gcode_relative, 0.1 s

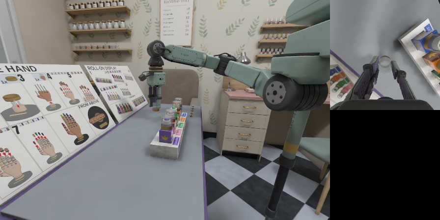R 693 -161 91, 0 0 -100, -78 63 0, 32. Base. Camera 497 505 263, 21 -94 -28, -97 -22 1

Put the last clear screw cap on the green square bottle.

G91 G1 X-7.5 Y9.4 Z14.3 A0.0 B-0.1 C10.7 S0.0
